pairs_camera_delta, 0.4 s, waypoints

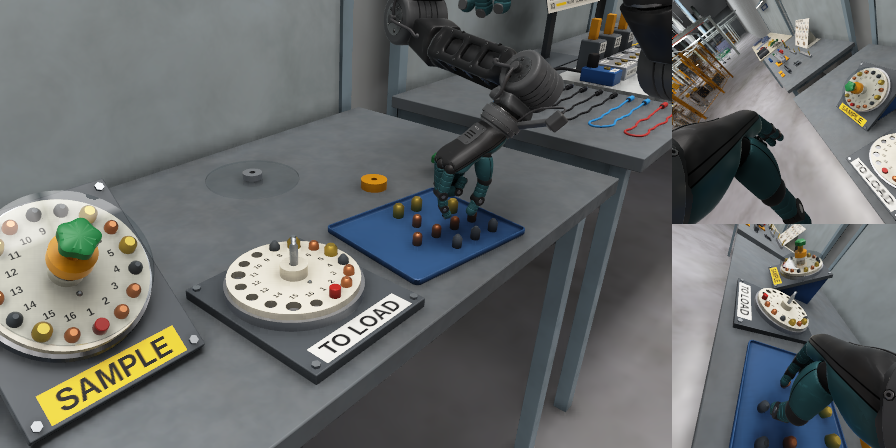R 197 -24 978, -1 88 47, -96 12 -25, 14, tips 15 26 124, 15 68 125, 6 43 74, -10 40 66. L 156 -210 555, -1 88 47, 68 -34 65, 96, tips 15 12 123, 21 -106 124, 4 -106 125, -13 -107 122. Base. Camera 507, 1 -88 -47

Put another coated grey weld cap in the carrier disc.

R: position x=+2 y=+42 z=+25 rotation rx=+0.0 ry=+2.2 rz=+1.1 thumb thumb_x=+0 thumb_y=+0 thumb_z=+0 index index_x=+0 index_y=+0 index_z=-1 middle middle_x=+0 middle_y=+0 middle_z=+0 ring ring_x=+0 ring_y=+0 ring_z=+0 | L: position x=+0 y=+0 z=+0
